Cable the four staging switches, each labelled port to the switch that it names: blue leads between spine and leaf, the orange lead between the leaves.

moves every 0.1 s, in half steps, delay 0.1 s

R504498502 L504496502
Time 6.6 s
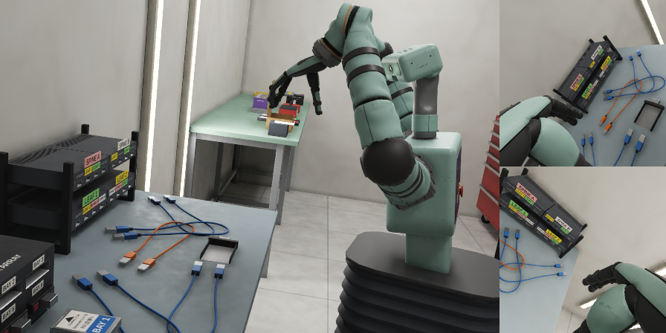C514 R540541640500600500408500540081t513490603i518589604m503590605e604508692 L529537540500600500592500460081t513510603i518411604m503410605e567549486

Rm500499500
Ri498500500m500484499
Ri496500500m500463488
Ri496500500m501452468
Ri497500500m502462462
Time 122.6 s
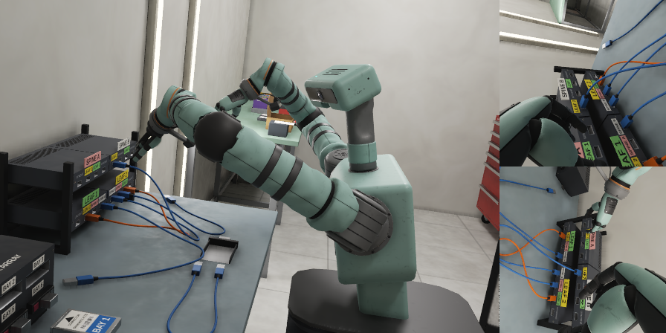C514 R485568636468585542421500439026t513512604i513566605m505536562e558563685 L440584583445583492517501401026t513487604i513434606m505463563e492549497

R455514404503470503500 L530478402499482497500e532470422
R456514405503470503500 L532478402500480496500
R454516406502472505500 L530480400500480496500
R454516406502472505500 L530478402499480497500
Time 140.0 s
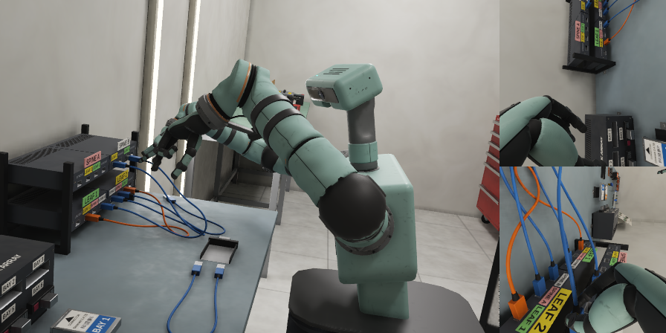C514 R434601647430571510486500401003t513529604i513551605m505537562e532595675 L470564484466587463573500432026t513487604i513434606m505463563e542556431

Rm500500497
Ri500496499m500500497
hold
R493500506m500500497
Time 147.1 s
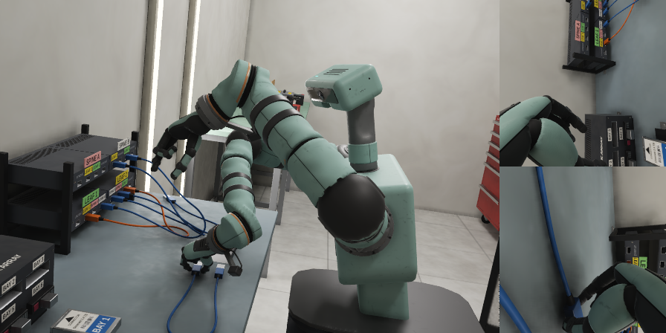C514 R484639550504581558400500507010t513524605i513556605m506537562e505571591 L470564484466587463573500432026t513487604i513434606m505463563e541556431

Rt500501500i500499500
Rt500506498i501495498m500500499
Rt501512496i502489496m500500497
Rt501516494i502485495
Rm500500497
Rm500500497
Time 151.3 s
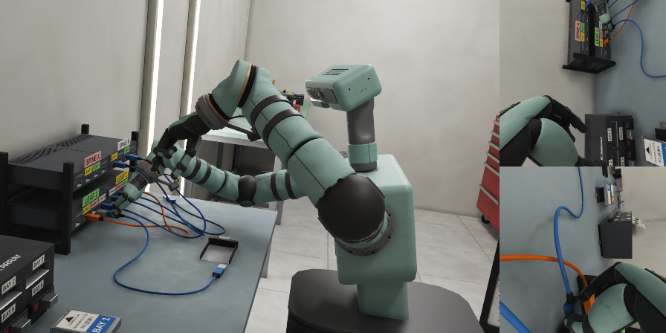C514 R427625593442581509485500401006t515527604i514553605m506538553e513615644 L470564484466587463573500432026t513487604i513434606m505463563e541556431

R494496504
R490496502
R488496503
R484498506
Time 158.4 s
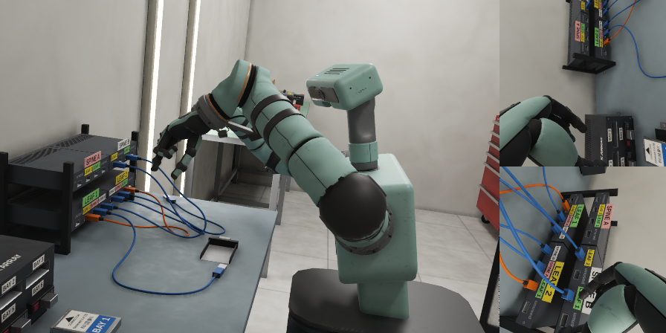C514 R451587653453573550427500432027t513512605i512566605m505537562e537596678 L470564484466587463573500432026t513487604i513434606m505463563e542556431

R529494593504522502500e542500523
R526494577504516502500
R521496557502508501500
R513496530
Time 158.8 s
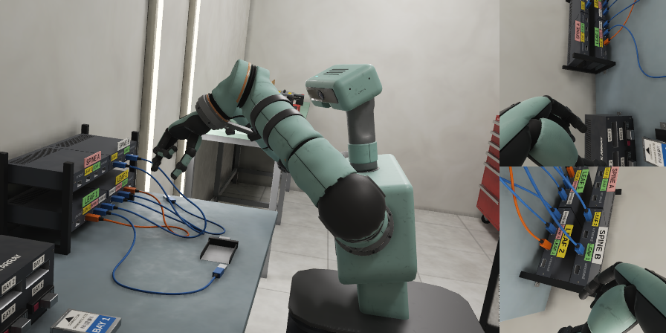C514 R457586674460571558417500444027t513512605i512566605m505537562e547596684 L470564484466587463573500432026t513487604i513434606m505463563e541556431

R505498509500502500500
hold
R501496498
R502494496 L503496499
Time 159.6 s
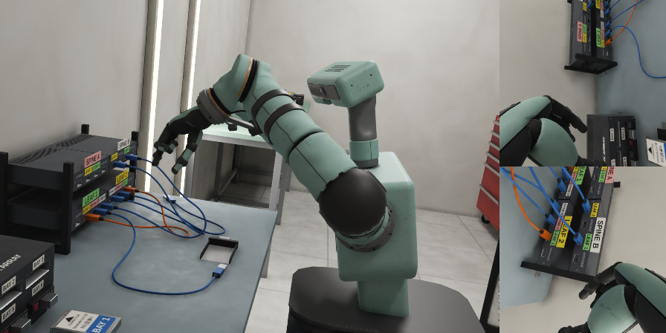C514 R458582677461570559416499445027t513512605i512566605m505537562e552589686 L470560484466586463573500432026t513487604i513434606m505463563e542553431

R503450499e509436495 L501452498e494456504
R498462499e507446494 L498460499e497460503
R496468500e505452493 L496466500e495464502
R497474501e507456494 L497474501e496466500
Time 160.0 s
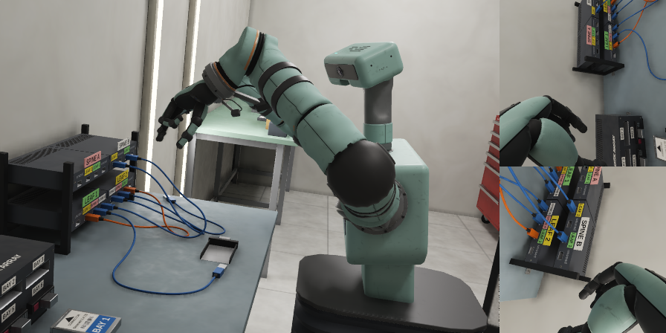C514 R459571677461570559416499445027t513512605i512566605m505537562e556573685 L471549484465587464573501432026t513487604i513434606m505463563e542543432

Re506468496 L498486499501500498500e496478500
R503498499499500497500 L500498500e493496501
hold
R500496500500500500500
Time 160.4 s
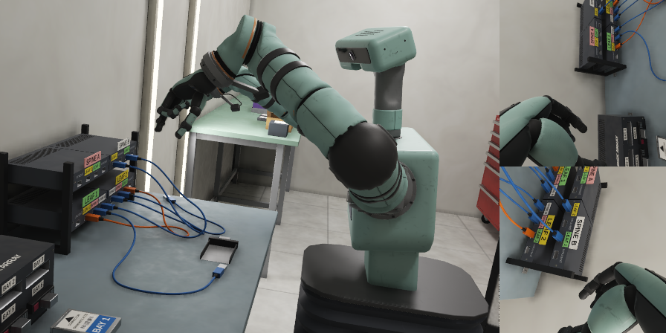C514 R459569677461571559416500445027t513512605i512566605m505537562e557566685 L470546484466587464573500432026t513487604i513434606m505463563e542538431

hold
R504496500
R503516499
R500544500
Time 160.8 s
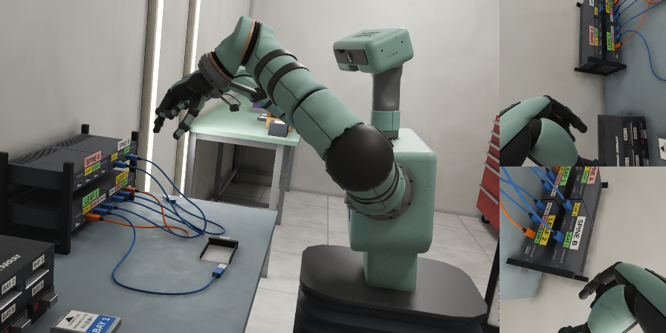C514 R458569677461571559416500445027t513512605i512566605m505537562e557567685 L469547484466587464573500432026t513487604i513434606m505463563e542539431

R496570500
R493590501
R493600501
R494602499
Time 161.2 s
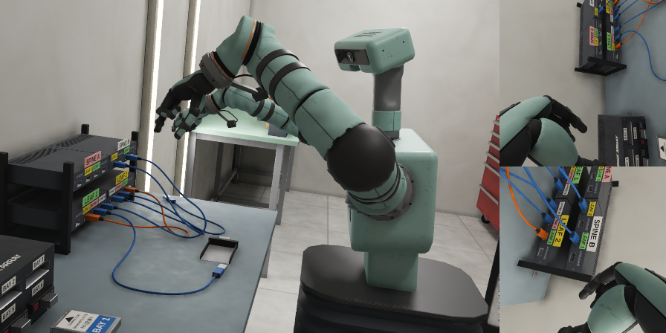C514 R457584678461571559416500445027t513512605i512566605m505537562e559573685 L470547484466587464573500432026t513487604i513434606m505463563e542539431

R494600499
R496600500
R496600500501500503500
R496598498
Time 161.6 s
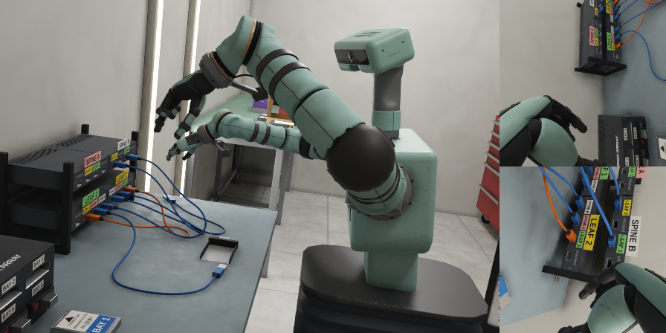C514 R455608678461571559416500445027t513512605i512566605m505537562e561585684 L470546484466587464573500432026t513487604i513434606m505463563e542539431

R500582500
R502560501
R503534499
R502510496
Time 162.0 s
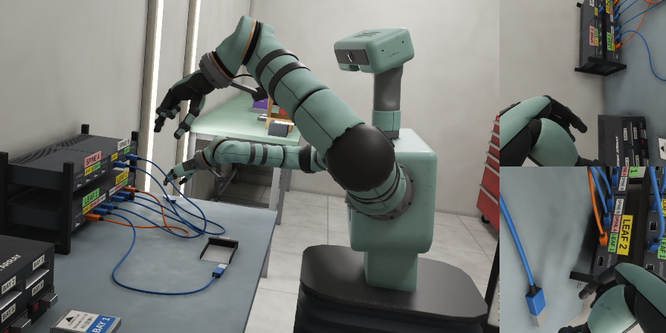C514 R454627678461570559416499445027t513512605i512566605m505537562e562595681 L470546484466587464573500432026t513487604i513434606m505463563e542539431

R503500499
R502496501
R502496501t500503500i500499500
R502508501t500507500i500495500
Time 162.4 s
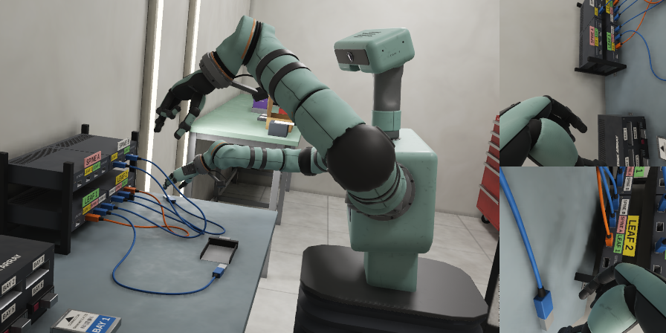C514 R454629678461570559416499445027t513512605i512566605m505537562e562596681 L470546484466587464573500432026t513487604i513434606m505463563e542539431

R504528502501498498500
R504538502t500505500i500495500
R502538501t500505500i500495500
R502528501t500504500i500495500
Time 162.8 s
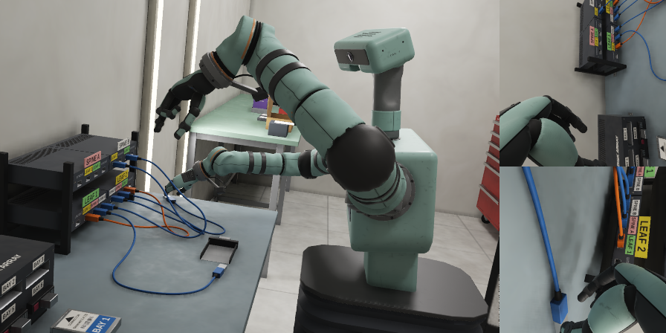C514 R454636678461571559417500444018t513519605i513561605m505537562e562598680 L470546484466587464573500432026t513487604i513434606m505463563e542539431

R502514501t500504500i500495500
R503504499t500505500i500495500
Ri500495500
Rt500504500i500495500
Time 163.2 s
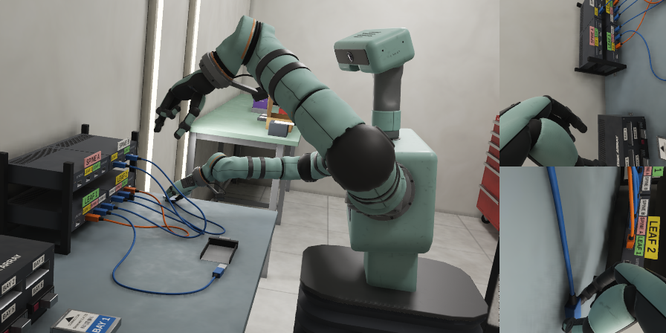C514 R454639678461570559417500444010t513524605i513556605m505537562e562601679 L470546484466587464573500432026t513487604i513434606m505463563e542539431

Rt500505500i500495500
Rt500504499i500496499
Rt501510497i502491497m500500498
Rt502515494i503485494m500500497
R502476501500498500500t502516494i503485494
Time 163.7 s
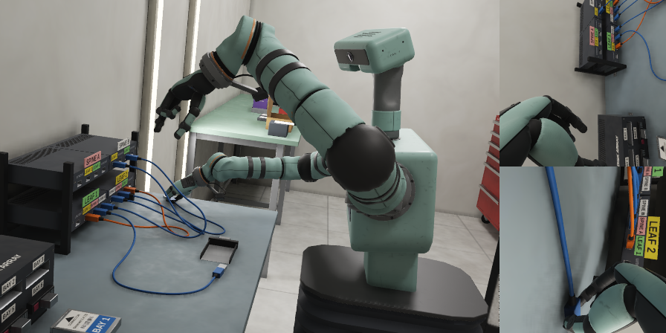C514 R454639678461570559417500444007t513525605i513554606m505537562e562601679 L470546484466587464573500432026t513487604i513434606m505463563e542539431

R502444501500496500500t501517494i502484494m500500497
R504416500498490499500m500500497
R504398500500484500500
R504388502500482500500m500500497
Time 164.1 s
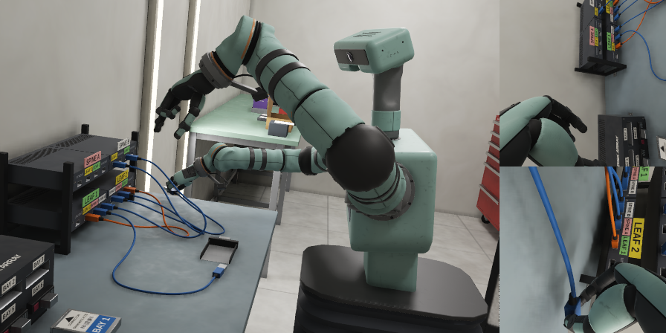C514 R454629679459571557419500441006t513526604i513552605m505537559e562594682 L470546484466587464573500432026t513487604i513434606m505463563e542539431

R502386501498482499500
R501388494500482500500
R499390487500482500500m500500498
R496402463500482500500
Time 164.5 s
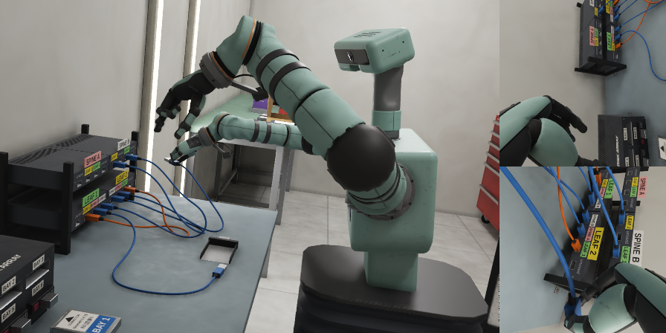C514 R454608678452571552427501432006t513526604i513552605m505537556e563578686 L470546484466587464573500432026t513487604i513434606m505463563e542539431

R491422435499482502500
R487450414499484502500m500501498
R485476400498484499500
R483490394498482499500
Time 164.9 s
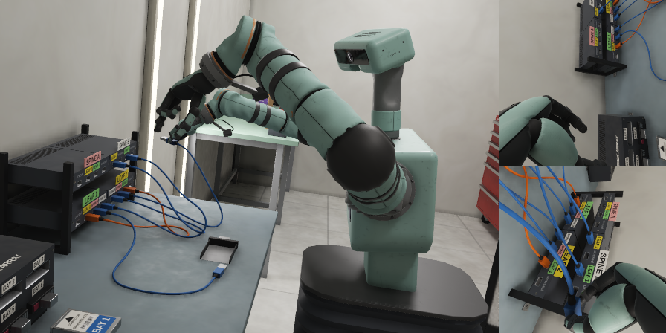C514 R452588665445570544438500422006t513526604i513552605m505537554e557573685 L470546484466587464573500432026t513487604i513434606m505463563e542539431

R484494392500482500500
R485496395500482500500
R485498393499482502500
R485496393499482502500
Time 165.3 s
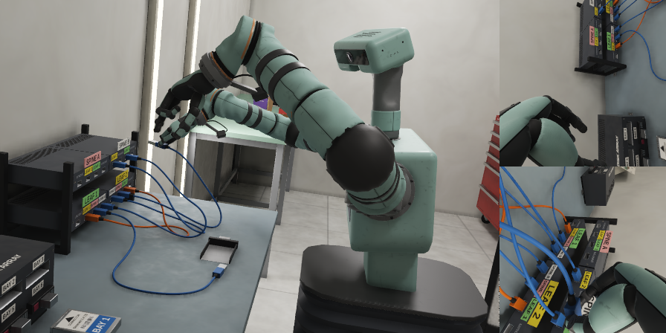C514 R448587641440571536449501414006t513526604i513552605m505538553e546575679 L470546484466587464573500432026t513487604i513434606m505463563e542539431

R485496395500482500500
R483498394498482499500
R483498394498482499500
R485496395499482502500
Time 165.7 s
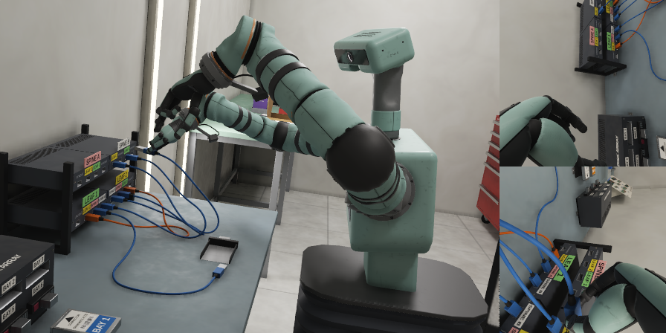C514 R443587617435571528461500408006t512526604i513552605m505538553e533577670 L470546484466587464573500432026t513487604i513434606m505463563e542539431

R485496395499482502500
R481502398500482500500
R473510401500482500500
R462526422499482502500
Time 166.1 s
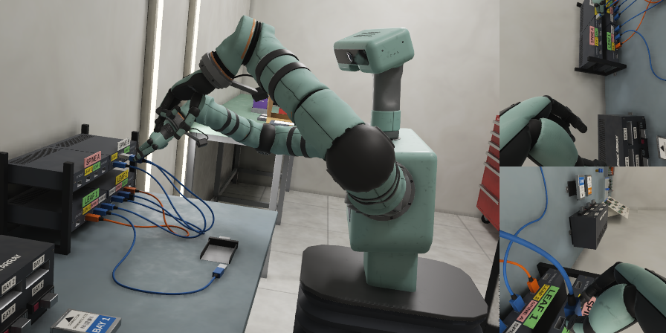C514 R438588593432571519474500404006t512526604i513552605m505538553e522578656 L470546484466587464573500432026t513487604i513434606m505463563e542539431

R450544450497484501500
R454548480497490501500t503517495
R465538500499496502500
R480522506
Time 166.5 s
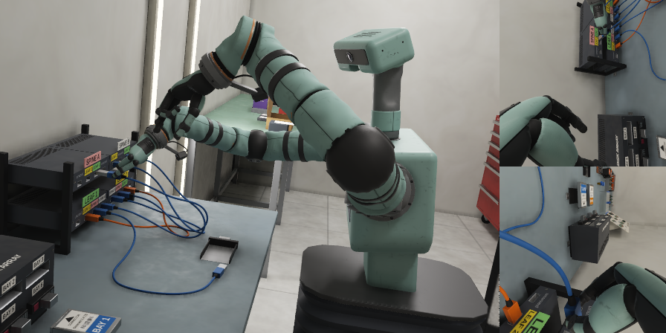C514 R428596580431571511485500401006t512526604i513552605m505538553e515581643 L470547484466587464573500432026t513487604i513434606m505463563e542539431

R496506505
hold
hold
hold
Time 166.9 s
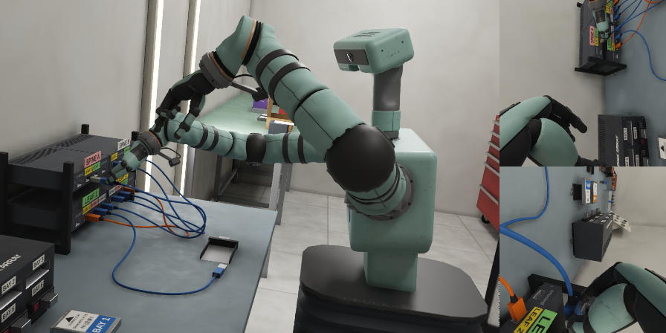C514 R425600580430571510485500401006t513526605i513552605m505538553e515583641 L470546484466587464573500432026t513487604i513434606m505463563e542539431

hold
hold
R503496503
R503496503
hold
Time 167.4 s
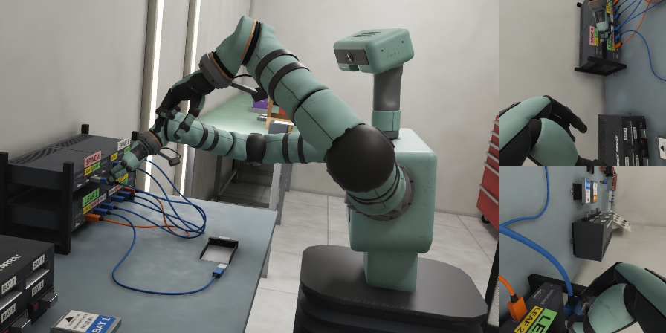C514 R425600581430571510485500401006t513526605i513552605m505538553e515583641 L470547484466587464573500432026t513487604i513434606m505463563e542539431

hold
R501498503
R498500504
R494498504
R491496505
R487496505
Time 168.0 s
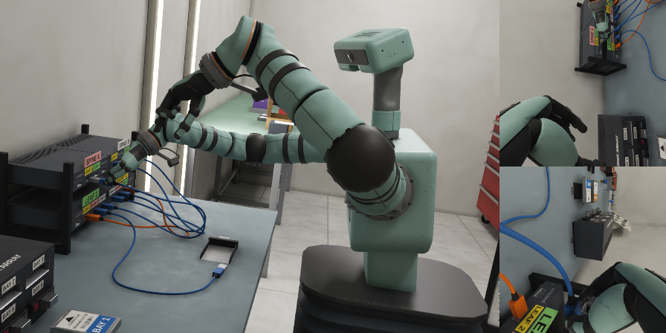C514 R424600581430571510485500401006t513526605i513552605m505538553e515583641 L470547484466587464573500432026t513487604i513434606m505463563e542539431

R485496504
R483494504
R482494505
R489496506
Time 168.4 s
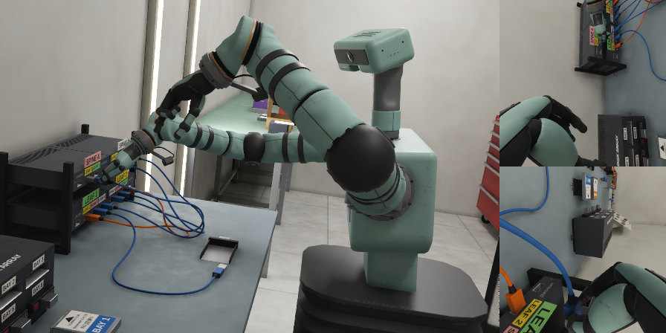C514 R421600582430571510485500401006t514526605i513552605m505538553e513582638 L470546484466587464573500432026t513487604i513434606m505463563e542539431

hold
hold
R500498504t500509498i501492498
R503498503t499500500i500499500
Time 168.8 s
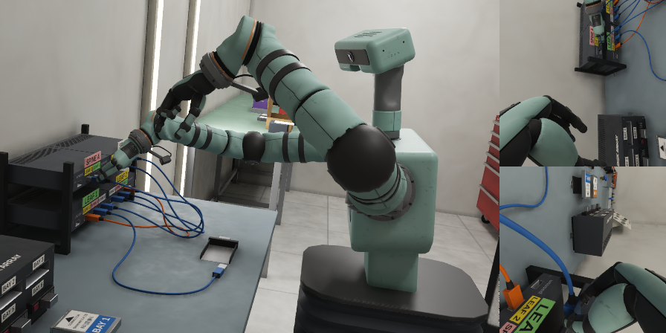C514 R419599582430571510485500401006t514527605i513552605m505538553e513581636 L470546484466587464573500432026t513487604i513434606m505463563e542539431

R510500502t500499500i500501500
R517500501t500498500i500502500
R515498500t501498500i500502500
Rt501498500i500502500
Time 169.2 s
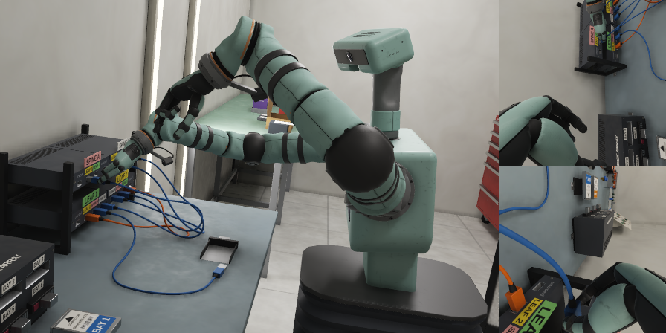C514 R421600582430571510485500401010t514524605i513555605m505538553e514582638 L469547484466587464573500432026t513487604i513434606m505463563e542539431

Rt500497500i500503500
Rt499496500m500499504
Rm500498506
Rt499501499i500499500m500499507
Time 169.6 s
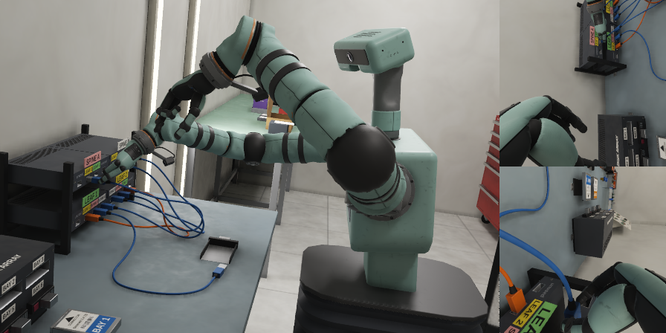C514 R421600582430571510485500401014t514521605i513558605m505537554e514582639 L470546484466587464573500432026t513487604i513434606m505463563e542539431

R513500501t499508499i500495500m500500507
R531504498t499507499i500490500
R531504498i500495500
Rt500504500i501494500
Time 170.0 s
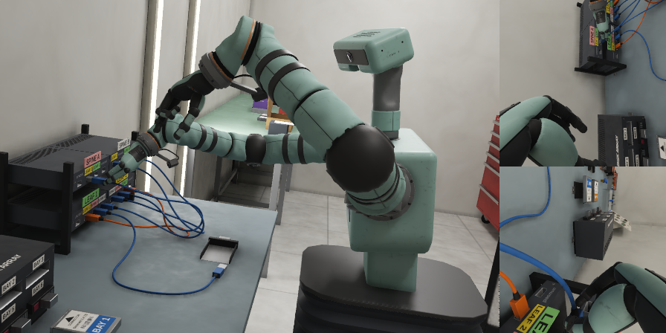C514 R425601581430571511485500401006t513526604i513552606m505536562e515583641 L470547484466587464573500432026t513487604i513434606m505463563e542539431

R501498503
Rt500503500
R499498502t500501500i500497499
R501496503t501505499i501493498m500500498
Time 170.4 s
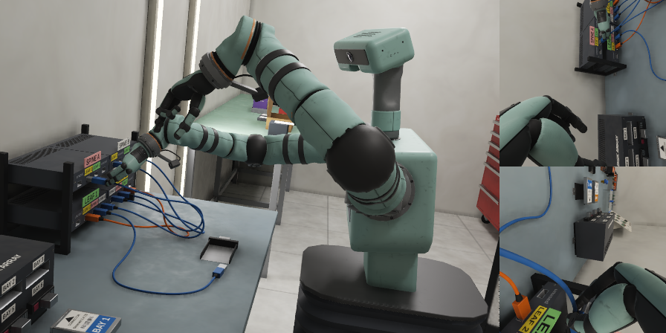C514 R425601581430571510485500401001t513529604i514548606m505537563e515584642 L470547484466587464573500432026t513487604i513434606m505463563e542539431

R498496504t501506498i501492497m500500497
R497496503t500503499i500496499
R492494503t500503499i501496499m500500497
R488494503t500504499m500500497
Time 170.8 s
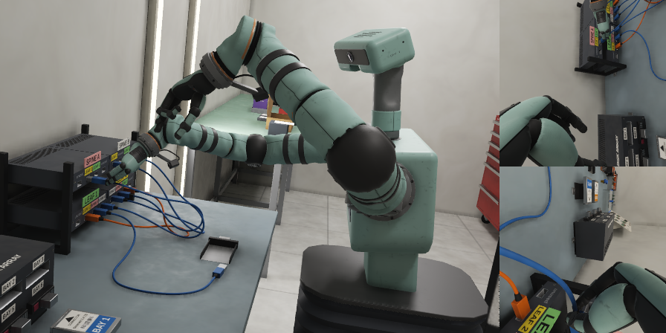C514 R425601581430571510485500401000t513529604i514546605m505537560e515584641 L470546484466587464573500432026t513487604i513434606m505463563e542539431

R488496503t500505499i501496499
Rt500506498i500496498m500500497
hold
R491500507i500496499m500500498
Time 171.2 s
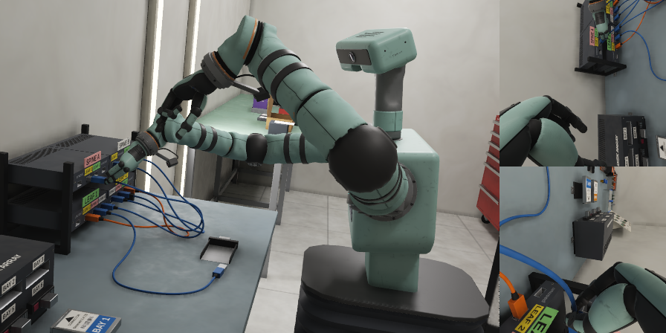C514 R424600581430571510485500401000t514528604i515544604m505537557e514583640 L470546484466587464573500432026t513487604i513434606m505463563e542539432

hold
hold
R491500505
R489502504
R485502504
